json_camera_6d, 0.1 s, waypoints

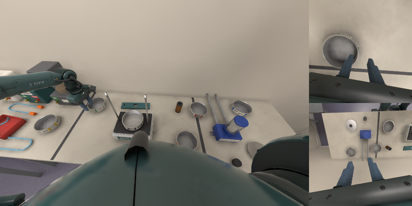R 441 -203 180, 0 64 77, -99 9 -8, 36. L -389 18 609, 0 66 75, -21 74 -64, 36. Base. Head -7 50. Camera 556, 0 -64 -77
{"right": {"position": [0.441, -0.203, 0.180], "rotation": [0.120, 0.760, -0.639, -0.993, 0.092, -0.077], "gripper": 0.036}, "left": {"position": [-0.389, 0.018, 0.609], "rotation": [0.978, 0.158, -0.137, -0.209, 0.738, -0.642], "gripper": 0.036}, "base": [0.000, 0.000, 0.000], "head": [-0.121, 0.871]}

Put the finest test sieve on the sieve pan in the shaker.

{"right": {"position": [0.441, -0.202, 0.180], "rotation": [0.120, 0.760, -0.639, -0.993, 0.092, -0.077], "gripper": 0.036}, "left": {"position": [-0.390, 0.015, 0.612], "rotation": [0.978, 0.158, -0.134, -0.207, 0.741, -0.638], "gripper": 0.036}, "base": [0.000, 0.000, 0.000], "head": [-0.122, 0.871]}
